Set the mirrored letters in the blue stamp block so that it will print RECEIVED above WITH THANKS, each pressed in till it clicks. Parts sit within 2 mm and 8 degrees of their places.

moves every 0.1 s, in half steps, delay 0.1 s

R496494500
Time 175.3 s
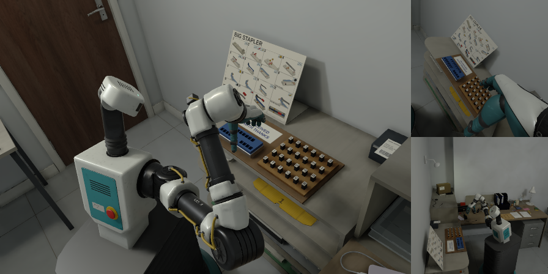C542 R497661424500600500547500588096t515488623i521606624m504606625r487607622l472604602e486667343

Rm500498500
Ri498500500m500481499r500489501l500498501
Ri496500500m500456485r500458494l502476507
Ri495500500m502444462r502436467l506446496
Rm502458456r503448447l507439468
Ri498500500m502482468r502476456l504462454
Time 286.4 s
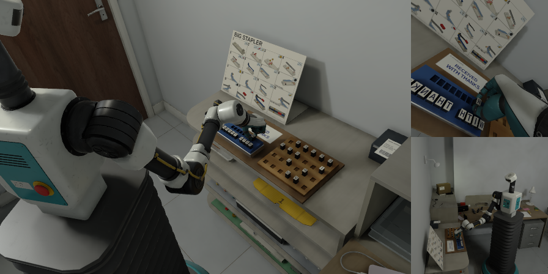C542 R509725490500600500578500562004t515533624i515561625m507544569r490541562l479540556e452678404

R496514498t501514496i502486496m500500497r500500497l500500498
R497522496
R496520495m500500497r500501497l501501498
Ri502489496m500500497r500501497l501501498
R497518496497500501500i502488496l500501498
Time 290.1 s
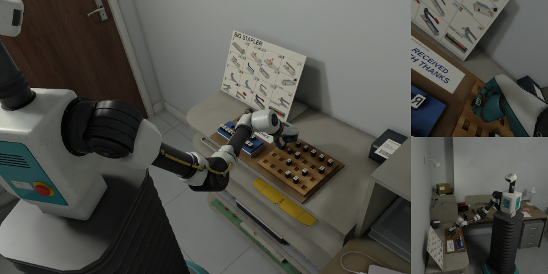C542 R536730479500600499578500562004t515533624i516560625m506544572r490540564l479539557e469672399

R484470514i500496499m500500497r500500497l500501498
R470480527t500504499m500500497r500501498
R454484541
R443486549i500497499
R437484553494500499500t500504499l500500501
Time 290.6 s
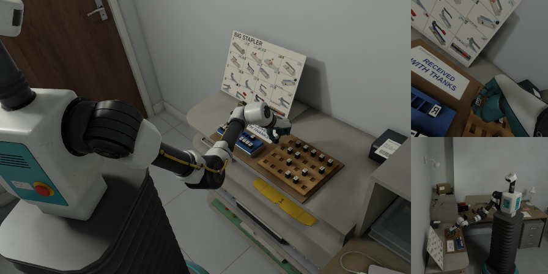C542 R530725486500600500578500562004t515533624i516560625m506544568r491541561l479540555e467672402

R431482555487502495500m500500501
R431478550483502494500r499500501
R433480538482502495500
R439484522482502495500
R447490506482502495500t501503500
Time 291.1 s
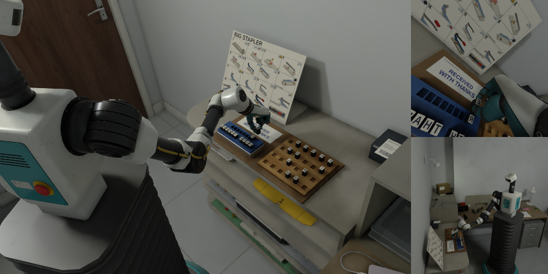C542 R513721498503599487579505561005t515533624i516560625m506544569r490541562l479540556e455670417

R458498490482502495500
R470502480482502495500m500500501
R482504482488502496500
R492502489
hold
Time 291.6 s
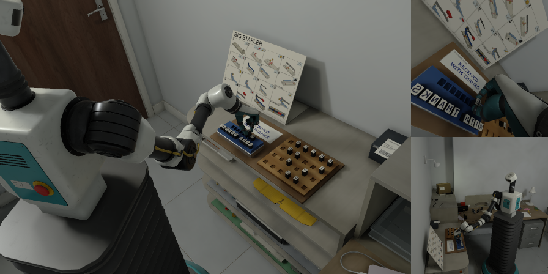C542 R505722495507596474581510558005t516532625i516560625m506544570r490541562l479540556e447670421

hold
hold
R499500497498494504500
R500504496497490505500
R501504498
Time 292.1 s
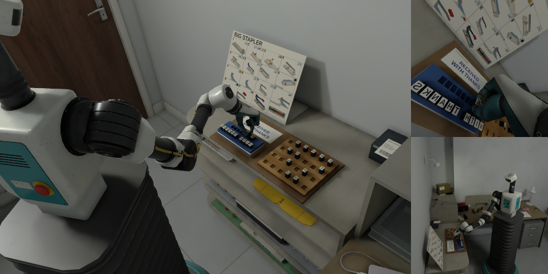C542 R505723494506596473579512560005t516532625i516560625m506544570r490541562l479540556e448670420

R500502500
R497500505
R498498508
R498498508502500501500
R499498502506500501500
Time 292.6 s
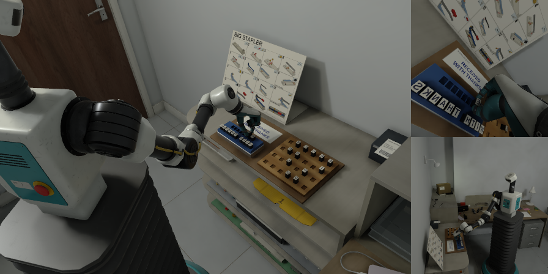C542 R506724495505596473578513562005t515532625i516560625m506544570r490541562l479540556e449669421

R499500493517500502500
R501500485529500506500
R501502480535500507500
R501500480535500507500
R497500487522500505500
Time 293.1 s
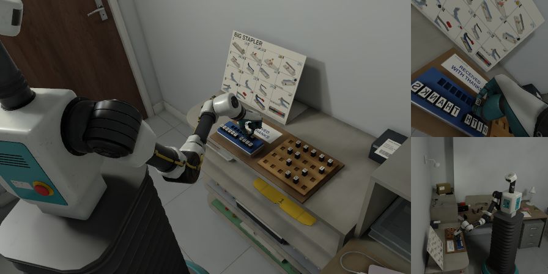C542 R506725494502600493577503563005t516532625i516560625m506544570r490541562l479540556e449675412

R498498495
hold
Rt499504499i500498500l500500501
Rt499506498i500496499
R498498499t500510497i502491498m500500499l501500500
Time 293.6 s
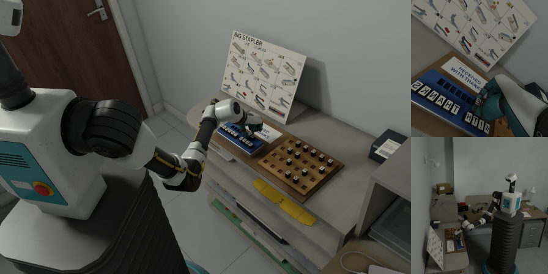C542 R506725493500600500577500563005t515533625i515561626m506544570r490541562l478540556e450677406

R498502499t501514495i503485495m500500497r500501498l501501498
R496512498r500500497
R496520498t501514496i502485495m500500497r500501497l500500498
R496520495t501514495m500500497r500501497l500500498
Rm500500497
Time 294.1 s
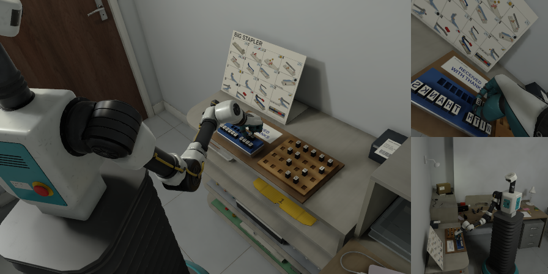C542 R506726494501600501577499563003t515534624i516559625m506544567r490541559l478541554e450677406

Rm500500497r500501498l500501498
R497516496
R497514496t501511497i501490497m500501499
R496502498t500504499i500497499m500500501
R498486499t500499500i500501500r500500501l500499501
R498468499t500497500i500503500
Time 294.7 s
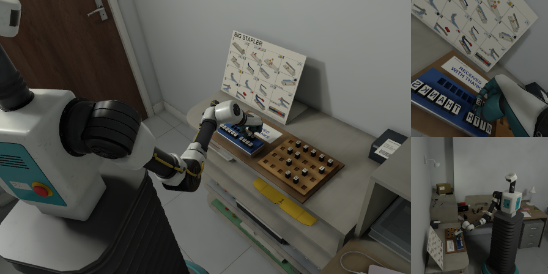C542 R506726493500600501577499563004t515533624i516560625m506544563r490542557l478541552e450677406

R506452497t500495500i500504500
R532458485t500492500i499509500m500499504r500500502l501499503
R565476470t500494500i499507500m500500504r500501504l501499504
R587492462m500500503r500498506
R594500461m500500502l500500503
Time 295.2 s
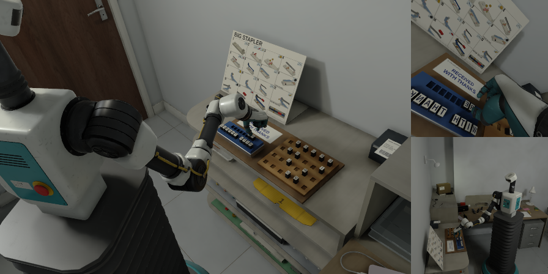C542 R513719491500600500577500563015t515525624i515568626m506543567r490542560l478540555e456676404

R594502461m500500502r500498503
R592502462m500500502r500500502l500500502
R592502462m500500502r500500502
R593502460m500500502
R590500461500502500500m500500502l501500501
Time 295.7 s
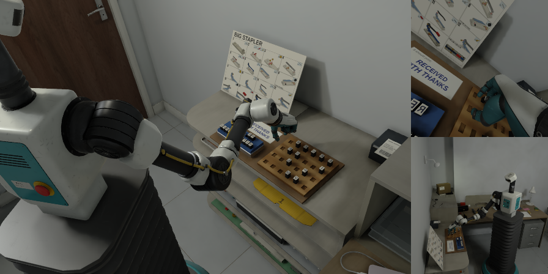C542 R538721480500600500577500564017t515524624i515569625m506543570r490540565l478539559e472671399

R582504464m500500502
R560514475m500500502
R532522485m500500502
R510518494
hold
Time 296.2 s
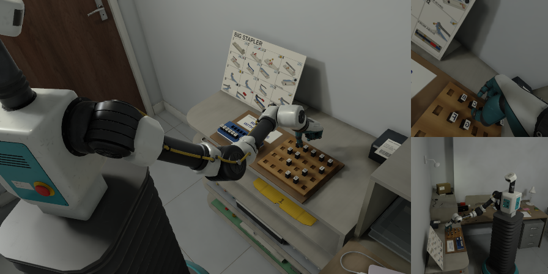C542 R557724473499600500578501563017t515524624i515569625m507543573r490540566l479539559e481663401

R498498499
hold
hold
hold
R496510498t500504501i500495500
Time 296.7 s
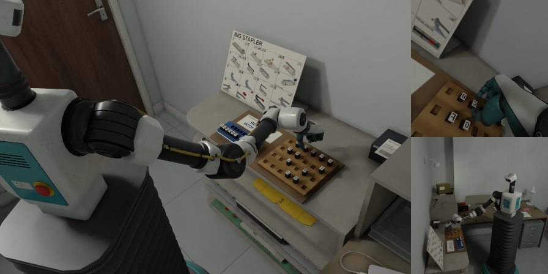C542 R557726472500600500578500563017t515524624i515569625m507543574r490540566l479539559e481663402

R495522497
R496520498t500504500i500494500
R498510499t500505500i500494500
Rt500505500i500494500
R496498498i501494500
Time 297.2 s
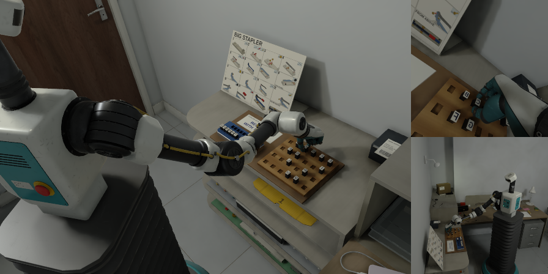C542 R557730472499600500578501563008t515530625i515562626m507543574r490540566l479539559e481663404

Rt500505500i501494500
Rt500504499i500496499
Rt501508497i501492497m500500498r500500498l500500498
Rt501509497i501491496m500500497r500500497
R496494498t501510497i502490497m500500497l501500497
R496482498t500508498i501492498m500500497r500500497
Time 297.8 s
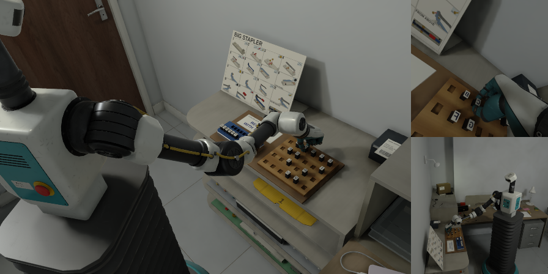C542 R557731472500600500578500563004t515532624i516559626m507543572r490540565l479539558e480663404

R494468499t501507498i501493498m500500497r500500497l500500498
R478470495t501506499i501494498m500500497l500500498
R458480494r500501498l500501498
R445488510t501505499i501495499l500501499
R441492530
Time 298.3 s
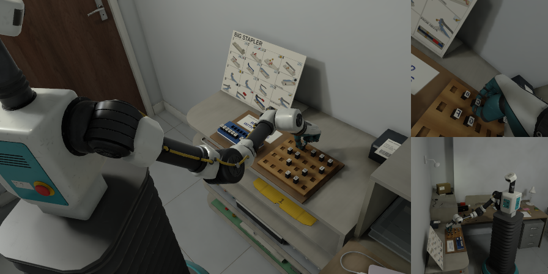C542 R553726472500600500578500563004t515532625i516559626m507543568r490540561l479540555e480666398

R435498552m500500501l500500501
R431500563t500505499r500500501
R420496571
R414492570498502499500m500500501
R409488568493502496500l501499501
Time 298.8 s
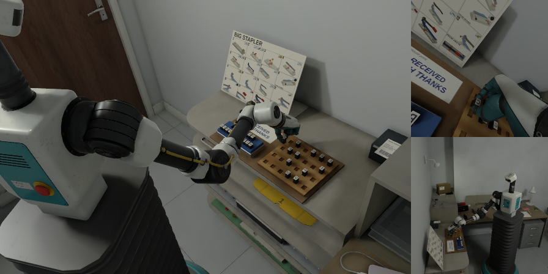C542 R536726485500600500578500563005t515532625i516559626m507543569r490541561l478540555e469670405

R410482561487502495500t501505499r500500501
R413476552482502495500i500495499
R415476542482502495500
R425482524482502495500
R434488506482502495500
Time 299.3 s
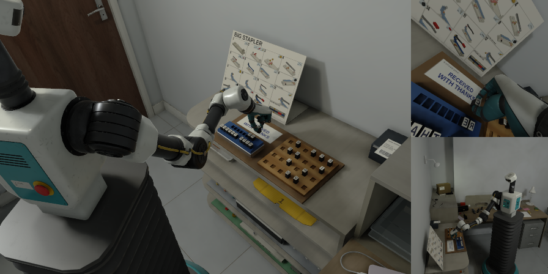C542 R514722500503599488579505561004t515532625i515559626m507543569r490541562l479539556e454668421

R450496488482502495500
R466502478483502494500
R482502482
R491500491496500500500
R498498495
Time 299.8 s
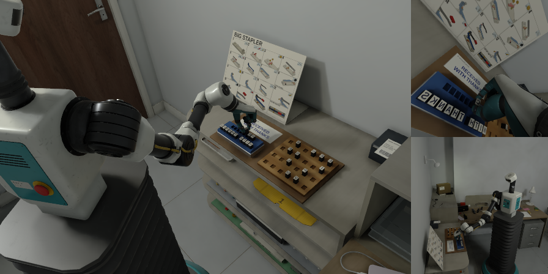C542 R503722499507596475581510559004t515532625i515559626m507543569r490541562l479539556e446669424

hold
hold
hold
R498500499503494499500
R497502496503490499500
R497504496500492500500
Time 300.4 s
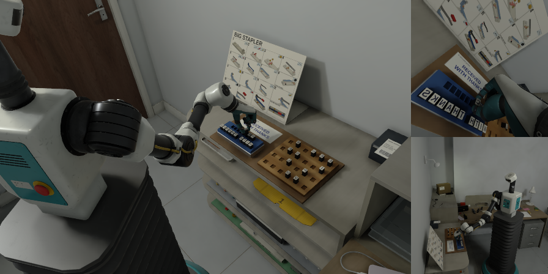C542 R503722498507596475580510560004t515532625i515559626m507543569r490541562l479539556e446669423

R498502499
R499500506
R500498509
R498496508502500501500
R499496502506500501500
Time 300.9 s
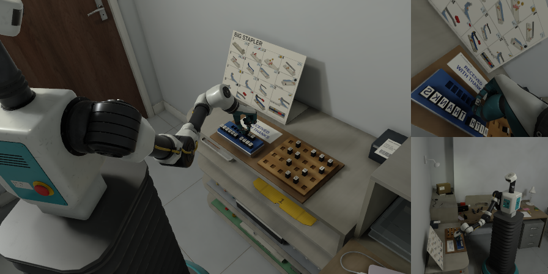C542 R503723499508596475577510562004t515532625i515559626m507543569r490541562l479539556e446669423

R499498493516500504500
R501500485528500508500
R503502481533500510500
R503502481531500509500
R499500488520500506500
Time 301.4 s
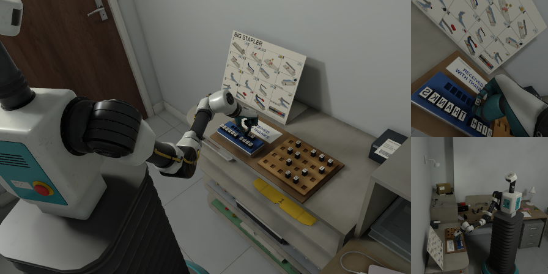C542 R503724498503600491577503564004t515532625i515559626m507543569r490541562l479539556e447674414

hold
hold
R497500501t500506498i501493497m500500501
R496504500t500511497i502489496m499500500r500500499
R496512498t501516495i503484494m500500498r500501498l500501498
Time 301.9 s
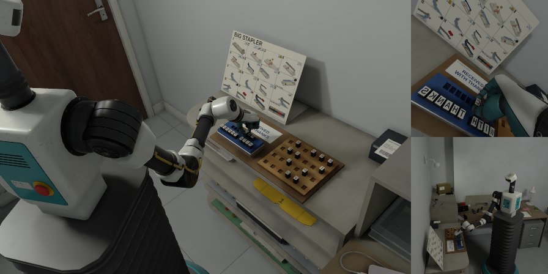C542 R504725497500600500577500564004t515532625i516559626m507543570r490541562l479539556e448676409

R497520496m500500497r500500497
R497518496m500500497l500501498
Rm500500497r499500497l500501498
Rm500500497l500501498
hold
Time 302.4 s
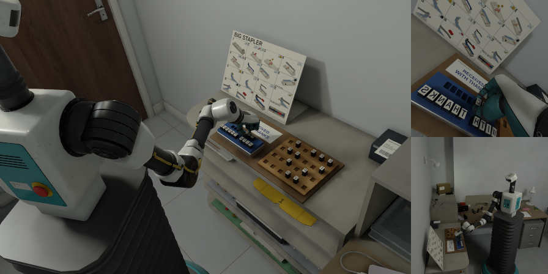C542 R504726497501600501577499564003t515533624i516558626m506544566r490541559l479541554e448676410

R496512495t501512497i501488496l500500499
R496502498t500504499i500496499m500500501l500500501
R498488499t500499500i500501500r500500501
R501466498t500497500i500503500
R511448492t500495500i500504500
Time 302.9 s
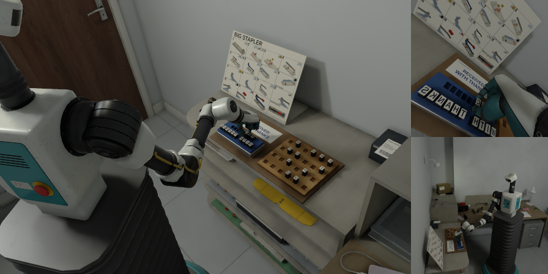C542 R504725497500600500577500564006t515531625i516560626m507544565r490541558l478541553e448676410

R541456474t500490499i499511499m500500502r500499503l501498503
R571480454t500494500i499509500r500499504
R593496442500502500500i499505500m500498504r500499504l500500503
R600500441i500501500m500498504r500500504l500500503
R598502441m500499504l500500502
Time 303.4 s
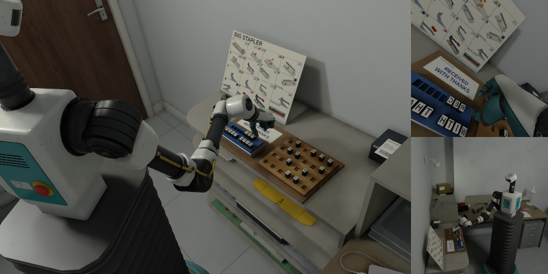C542 R520719487500600500578500563018t515523625i515570626m507542569r490540563l478540556e458676403

R595500443
R595500443500500500500m500501502r500500502l501500501
R596500441
R596500441m500501502
R597500442l500499501
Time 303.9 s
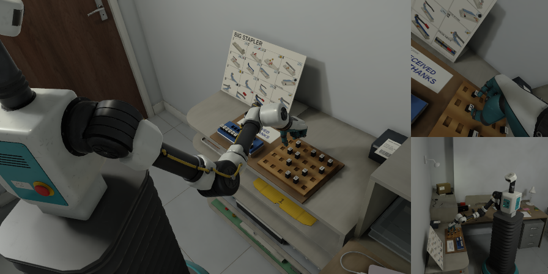C542 R545721472500600500578500563018t515524625i515570625m507542572r490540566l479540559e476670393

R596500444
R588502447
R565514457
R538522475
R514520489
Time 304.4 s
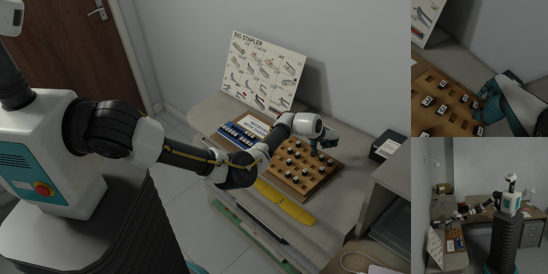C542 R567724459500600500578500563018t515524625i515570625m507543574r490540566l478539560e488661391

hold
hold
R496496498
R496496498500502500500
R496496498
hold
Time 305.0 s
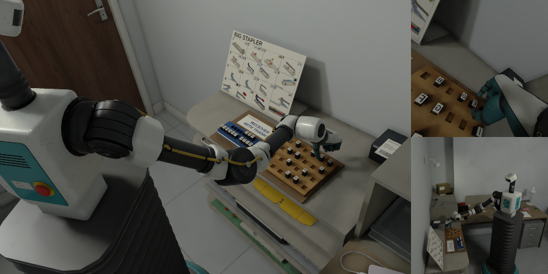C542 R568726458500600500578500563018t515524625i515570625m507543574r490540566l478539560e488660394

hold
hold
hold
R496494498
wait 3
R498510499t501506500i500495500
R498524499
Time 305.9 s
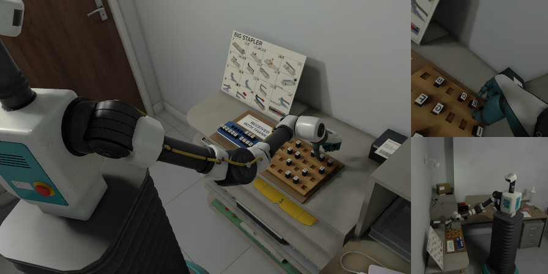C542 R568726458500600500578500562018t515524625i515570625m507543574r490540566l478539560e488660393

R496522500t500506500i500495500
R496510500t500505500i500494500
Rt500505500
R496498498t500505500i501494500
Rt500505500i501494500
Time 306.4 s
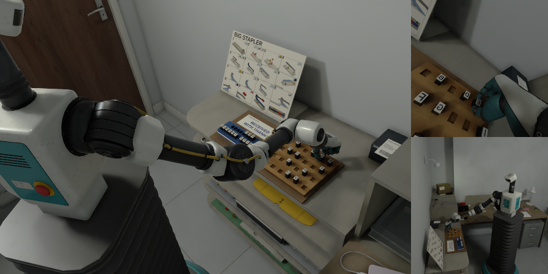C542 R568730459500600500578500562006t515532625i515562626m507543574r490540566l478539560e487660397

Rt500503499i501496499r500500499
Rt501508497i501492497m500501498r500500497l501501498
Rt501509496i501491496m500500497
R496494498t501510497i501491497m500500497r500500497l501501497
R496480498t500508498i501493498m500500497r500500497
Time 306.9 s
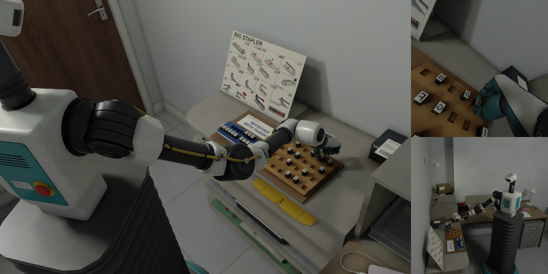C542 R568731459500600500578500562004t515533624i516560625m507544572r490540564l479540558e487660397

R495468497t500507499i501494499m500500497r500500497l500500498
R478470495t500506499m500500497l500500498
R459480497i501494499r500501498
R446488508t501505499
R441492526i501495499r500501500
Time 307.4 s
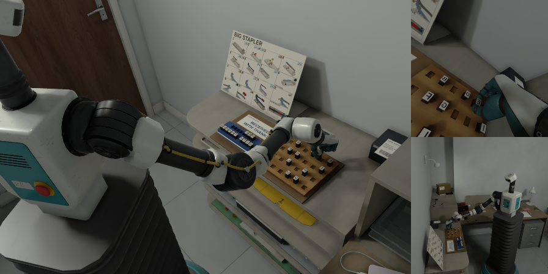C542 R564726458500600500578500562004t515533625i516560626m507544568r490540561l479540555e486663389

R441496548m500500501
R441498566r500500501l500500501
R435496579i500495498r500500501
R431496581t501505499m499500501
R425498580r500500501
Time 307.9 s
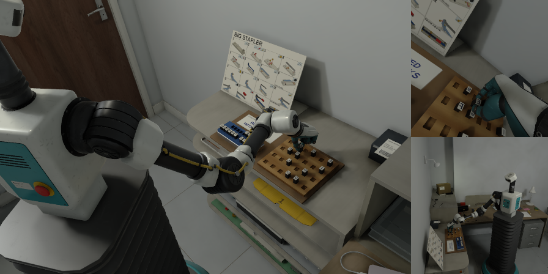C542 R549725472500600500578500562004t515533625i516560626m507544568r490541561l478540555e478668395

R418500579
R414498575i501496499m500500501
R412492569
R410486566493500496500
R410482561487502495500
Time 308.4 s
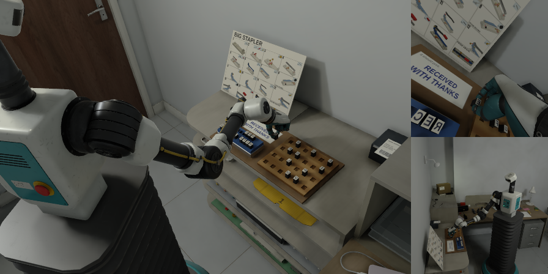C542 R529726492500600500578500562004t516533625i516560626m506544570r490541562l478540556e464670411

R412476553482502495500
R415476542482502495500
R426480525482502495500
R436488510482502495500
R450496492482502495500
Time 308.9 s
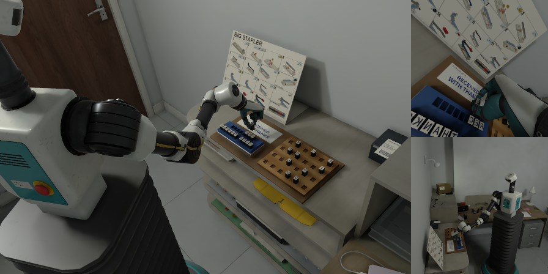C542 R508721505504599486579506561004t516533625i516560626m506544570r490541562l478540556e450667425

R464502479482502495500
R482504479488502496500
R491502486
hold
hold
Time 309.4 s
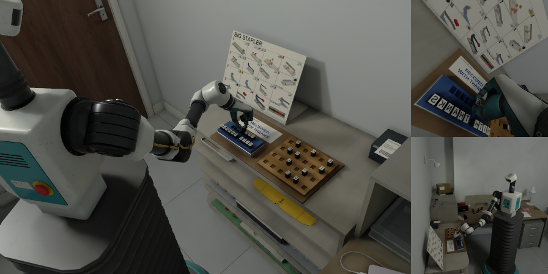C542 R500722501507596474581510558004t516533625i516560626m506544570r490541562l478540556e444667426

hold
R498500499500498500500
R499504497503498499500
R499506497503498499500
R498504499
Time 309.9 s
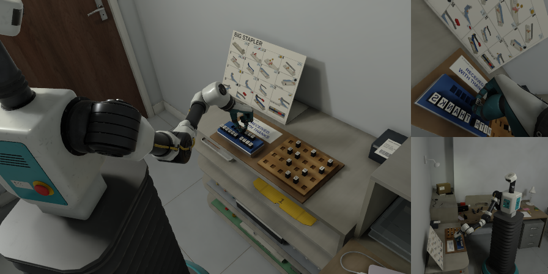C542 R500723501507597475580510559004t516533625i516560626m506544570r490541562l478540556e444667426

R498500504
R498498508
R498498508
R499498502504500500500
R501500494516500504500
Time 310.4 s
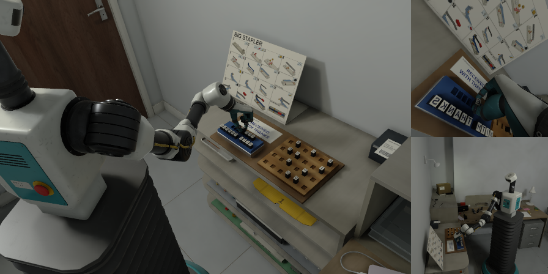C542 R500724503507597475580509560004t515533625i516560626m506544570r490541562l478540556e445666427

R503500486528500508500
R503502481533500510500
R503502481531500509500
R501500489521500507500
hold
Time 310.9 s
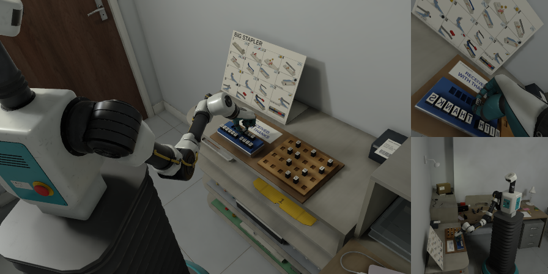C542 R501725500500600498579501561004t516533625i516560626m506544570r490541562l478540556e446674415

hold
hold
R496500498t501509498i500492498
R497504496t502514496i502487496m500500498r500501499l501500499
R497514496t502516494i502484494m500500497r500500497l501501498
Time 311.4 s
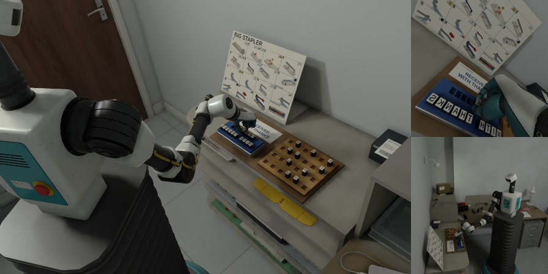C542 R501725500500600500579500561003t516534625i515560626m506544570r490541562l478540556e446675413

R497522496m500500497
R497520496m500500497r500500497l500501498
R496518495t502516495i502486495m500500497r500501497l500500498
hold
Ri502487496m500501497l500501498
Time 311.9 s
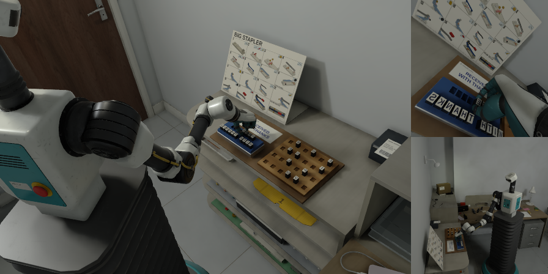C542 R501726500501600501579499561003t516533624i516558625m506544565r490541558l479541553e446675413

R496514495t501512497i501490497m500501499l500501499
R496502498t500504499i500497499m500500501l500500501
R498488499t500499500i500501500r500500501
R501466498t500497500i500503500
R506448492t500495500i500504500
R532456469t500491500i500509500m500499503r500499504l500500502
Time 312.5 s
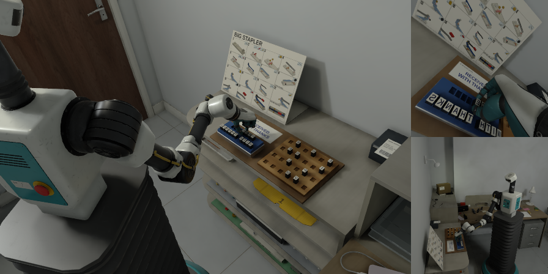C542 R501724500500600500579500561007t516531625i516561626m506544565r490542558l478541553e446675413

R560480441t499494500i499507500m500498504r500499504
R581494427m500498504l501498503
R584500424m500499504r500500502l501498503
R583502426m500500502r500500502l500500503
R582500428m500500502l500500503
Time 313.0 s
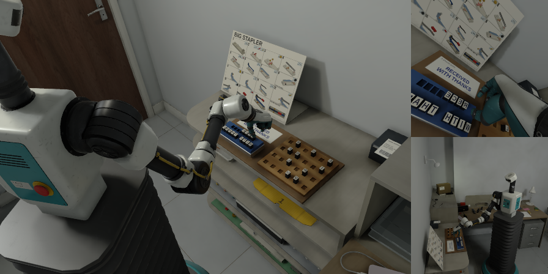C542 R516719486500600500579500561016t515524625i515569625m506542570r491541562l479539556e458677401

R582500428m500501502r499500502
R582500425500498500500r499500502
R582500425r500500502l500500501
R583500426m500501502r500500502
R583502426
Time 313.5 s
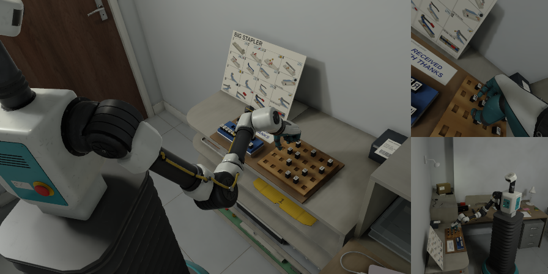C542 R538720467500600500579500562017t515524625i515569626m507543572r490541565l479539559e476672383

R583502426
R580500429
R575502433501498498500
R555512450
R533522467
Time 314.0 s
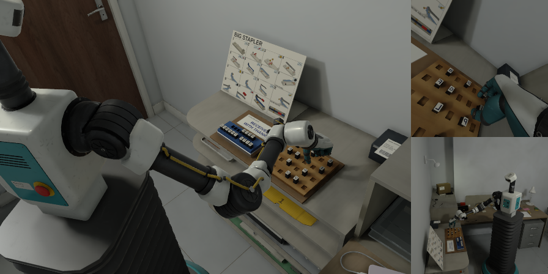C542 R560722448500600500578500562017t515524625i515569626m507543574r490540566l478539559e489662371

R512520486
R502508496
hold
hold
hold
